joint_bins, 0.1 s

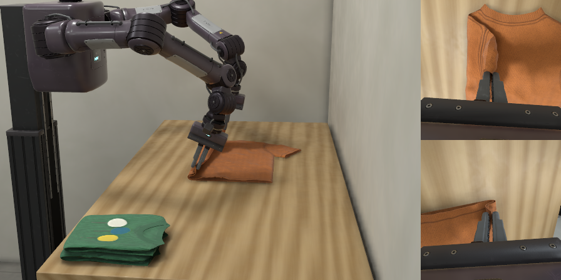R joints 96 17 -127 74 -71 33 53, 469 -145 847, -38 0 -93, -92 -1 38, 5. L joints 100 23 -121 77 -73 24 52, 520 164 890, -19 0 -98, 98 0 -19, 3. Torso joints 735. Base. Camera 720 -1784 1393, -12 95 -27, 99 12 -1

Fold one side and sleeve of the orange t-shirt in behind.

125 123 125 119 127 134 123 16 124 121 125 115 127 132 123 0 128 128 128 128
